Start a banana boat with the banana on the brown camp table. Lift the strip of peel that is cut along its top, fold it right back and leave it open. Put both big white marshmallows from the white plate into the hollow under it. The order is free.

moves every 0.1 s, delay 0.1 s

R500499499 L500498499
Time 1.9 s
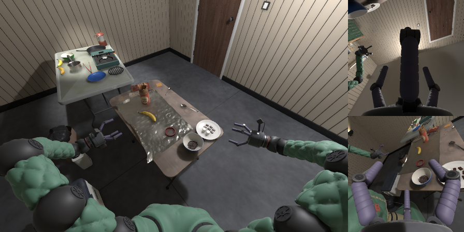C548 R580657363413513548549501587102e608583281 L416668376576507565435513574102e393591293

R500501499 L500501499
R500507499e500510501 L500507499e500509501
R500516499e500518501 L500516499e500518501
R500525499e501527502 L500525499e499527502
R500532499e502532503 L501532499e499533503
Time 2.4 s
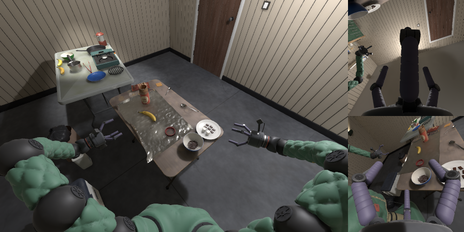C548 R580657363413513548549501587102e608583281 L416669376576507565435513574102e393591294

R500531499e502532503 L500531499e499533503
R500529499e501530502 L500529499e499531502
R501525499e500528501 L500525499e500528501
R500523498e500526501 L500523499e500526501
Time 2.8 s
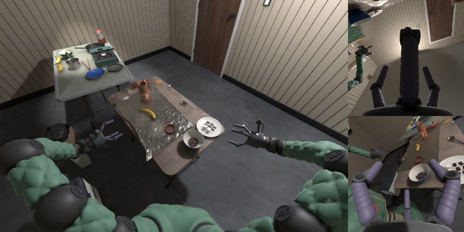C548 R580659363413513548549501587102e608584282 L416670376576507565435513575102e393593294

R500522499e500525501 L501521499e500524501
R500523499e500526501 L500523499e500526501
R500522499e500526501 L501523499e500525500
R500517499e498522499 L500517499e501521498
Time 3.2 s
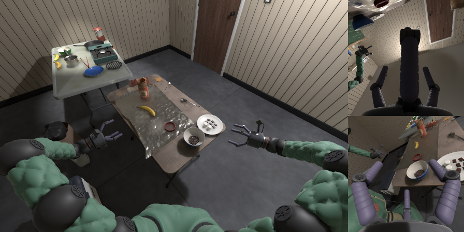C548 R580659363413513548549501587102e608584282 L416670376576507565435513575102e393593294

Le501512499
L500502499
hold
hold
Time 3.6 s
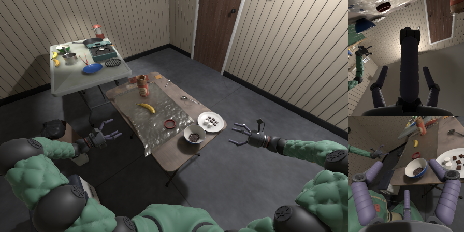C548 R580657363413513548549501587102e608582281 L416668376576507565435513574102e393591293

hold
hold
R492499501497504500460 L503499504502502504460
R482499503494507500460 L505499510505504509500
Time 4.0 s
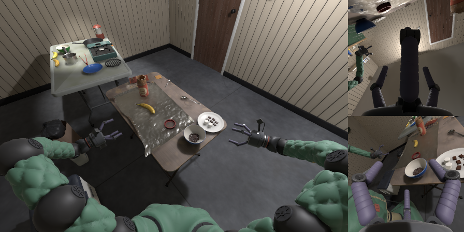C548 R580657363413513548549501587102e608583281 L416668376576507565435513574102e393591294

R469499505490512500460 L508500516508506514500
R461500505488515500500 L510500520509508517500
R457500506486517499500 L511501523510509520500
R456500506485518499460 L511500524511509521500
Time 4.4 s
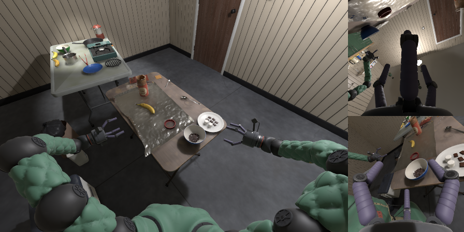C548 R572657364419518556558508581095e604578279 L418669380578512561438501578083e395591296

R455500506485518499460 L511501525511509521500
R455500505485518500460 L512501524511509521500
R455500505485518500460 L512501525511509521500
R455500505485518500460 L512500525511509521500
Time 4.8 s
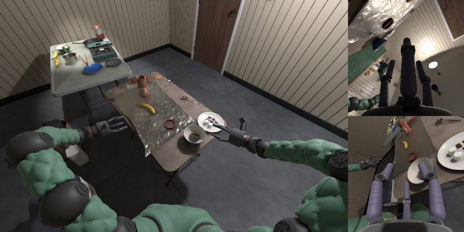C548 R558657367431528567572520566061e595570274 L422670388580523555449478583062e398591300

R455500505485518499460 L511500525511509521500
R455500505485518499474 L512501525511510521500
R456500505485518499500 L511501524511509521500
R457500505485518500500 L511500524511509521500
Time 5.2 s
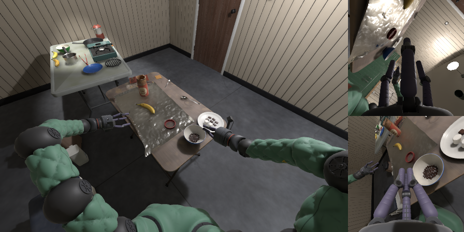C548 R543658369446540574584529546003e585564271 L426671397579535550465458584062e402591305

R460500503486517500500 L510499523510508519500
R464499503487515500500e473507489 L510500520509508517500
R469499502489513500500e475516482 L508500518507506515500
R476498501491510501500e478527475 L507500513506505512500
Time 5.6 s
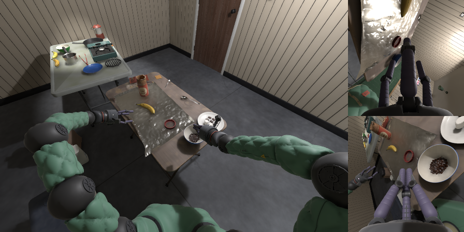C548 R530658371460552575591533525003e576563268 L429671404575546548484443581062e406590308

R483498500494507501500e481536470 L504498509504503509500
R487499499496505501500e483544468 L504498505503502506500
R488500498496503501500e484543473 L503498504503502505500
R488501498496503501500e486539478 L503499504502502504500
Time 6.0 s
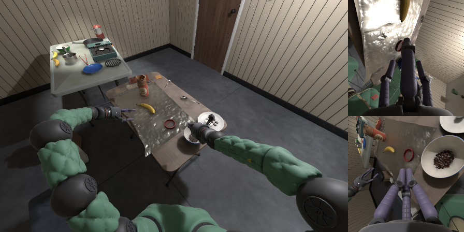C548 R523657372467558574593535513003e570573259 L430671408572552547495437578062e408590310

R490501499497504500500e487536484 L503499505502502504500
R491501500497504500500 L503499505502502504500
R492501500497504500500e493514499 L503498505503502505500
R492500500497504500500e495504505 L503498504503502505500
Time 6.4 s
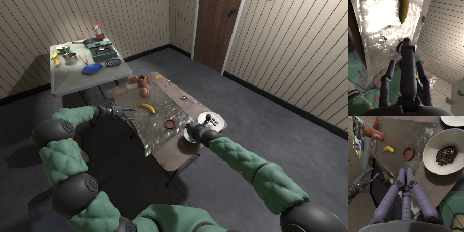C548 R520658372470561573593536508003e566584252 L431672410570554546499436576062e409590311

R486499501495506500500e493501510 L505499509504503508500
R477499502492509500500e488503516 L507500514506505512500
R473499503491511500500e485502521 L509500520509508517500
R475499503492511500500e485502520 L510500524510509520500
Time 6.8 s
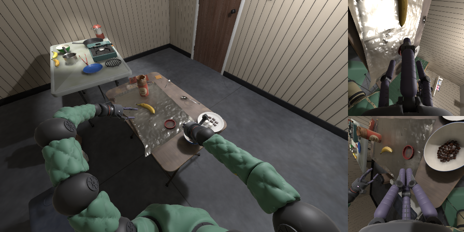C548 R515659373474565572593536501003e563586255 L432672413567558546507433574062e410590312

R483498501495508500500e489499515 L511499526511509521500
Re493500510 L512500525511509521500
R497498499499502500500 L511500525511509521500
L511499525511509521500
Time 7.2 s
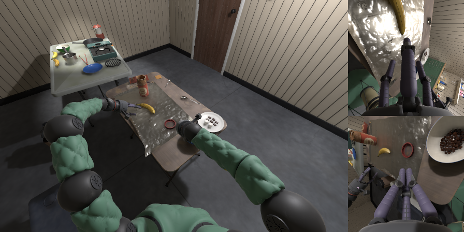C548 R509658373481570569593536489003e560586259 L435673421558566547529429564062e415590316

L511499526511509521500
L511499526511509521500
L511499526512510521500
L510499526512510521500
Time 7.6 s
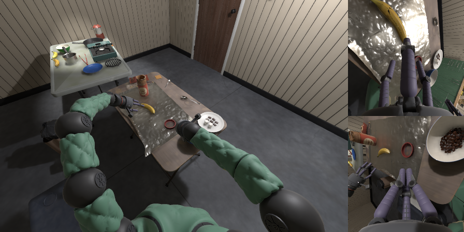C548 R508659373482571569593535488003e559586259 L438673429547573550552432551062e420591320

L510499526511509521500
L511499526511509521500
L511499526511509521500
L512500526511509521500
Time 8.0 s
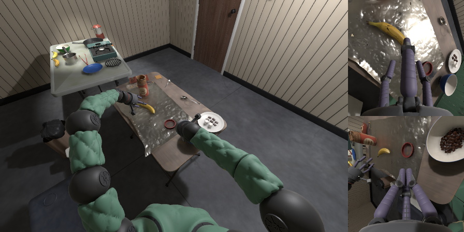C548 R508659373482570569593535488003e559586259 L441674438536576554571440537062e425593324

L511502528512509521500
L513505530511509521500
L513514533510508519500
L513525536508507515500
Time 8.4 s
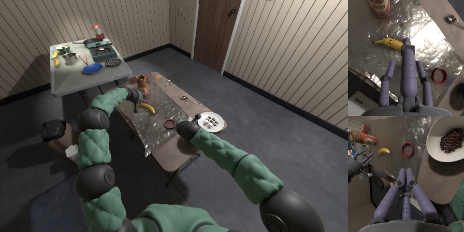C548 R508659373482570569593535488003e559586259 L445675447524576560587455522062e431597328

L511532533506504510500
L509531527
L506523517
hold
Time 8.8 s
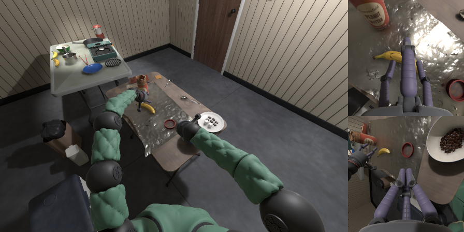C548 R508659373482570569593535488003e559586259 L448684458517575564593466514062e437609335

L501504503
hold
hold
hold
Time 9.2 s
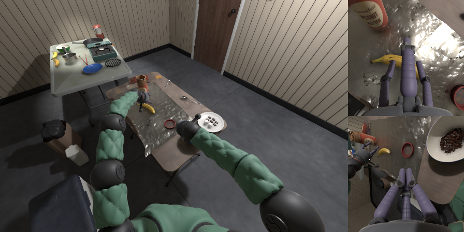C548 R508659373482570569593535488003e559586259 L449687460517574565593467514062e438613337

hold
hold
R501498498 L501497498
R501497498 L501496497
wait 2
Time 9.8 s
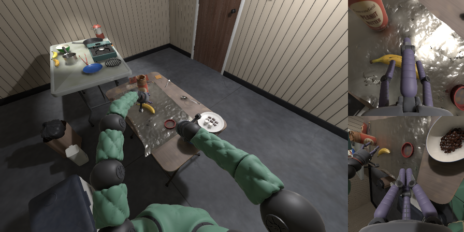C548 R508658373482570569593535488003e559586259 L449687460517574565593467514062e438613337

hold
hold
L501505503
L502513507
L503521511
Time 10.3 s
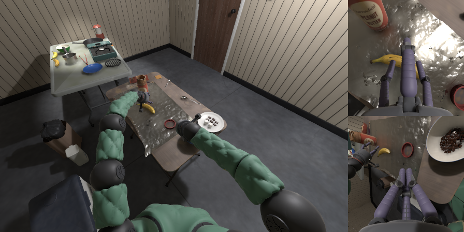C548 R508658373482570569593535488003e559586259 L449688460517574565593467514062e438613337

L504524511
L503522509
L504519503
L504514491
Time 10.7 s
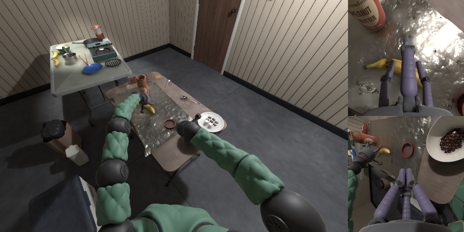C548 R508658373482570569593535488003e559586259 L450696464517574565593467514062e441623340

L504507479
L505506468
L506506463
L506506461
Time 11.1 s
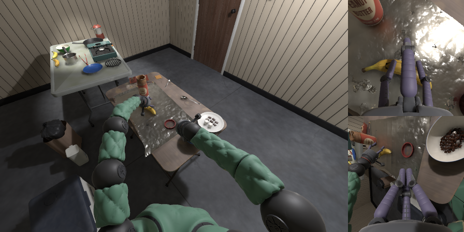C548 R508658373482570569593535488003e559586259 L451697459516573566593467513061e439619339

L506505461
L506505461
L506504461
L506505462
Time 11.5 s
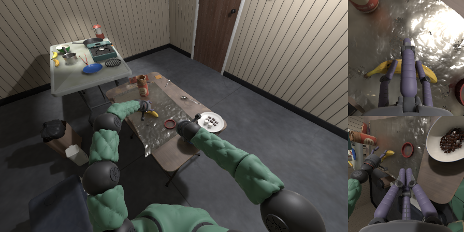C548 R508658373482571569593535488003e559586259 L452698448516573566593467513060e436608334

L506505462
L506505464
L505505467
L505506476
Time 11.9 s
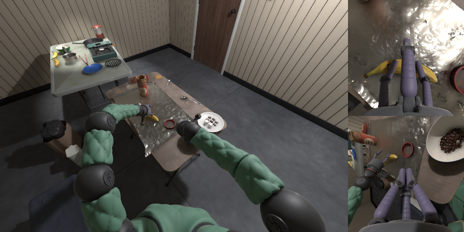C548 R508658373482570569593536488003e559586259 L453698438517573566593467513060e433601329

L504505485
L503505491
hold
hold
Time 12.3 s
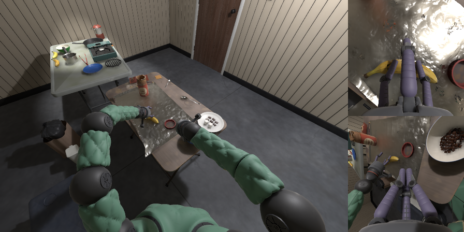C548 R508658373482570569593535488003e559586259 L454698434517573566593467513060e433598326

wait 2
L504505500494501500500
L506506504490502501500
L508508509484503503500
L508509511481502504500
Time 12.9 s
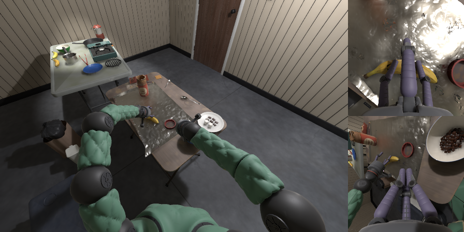C548 R508658373482570569593535488003e559586259 L454699435517576563594468514060e433599327

L508510508480502505500
L506511504481501505500
L506511498484500505500
L504511494487500504500
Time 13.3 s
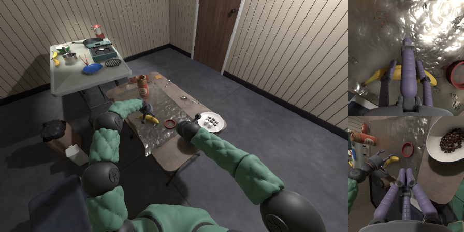C548 R508658373482570569593535488003e559586259 L456702438515588545595475518061e439606333

L501508489
L498504487496500501500
L497500489
L498499492
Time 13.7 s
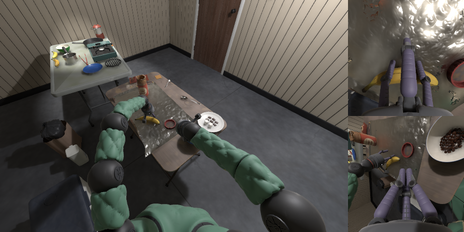C548 R508658373482570569593535488003e559586259 L457706435511593535596481520062e441610336

hold
hold
hold
hold
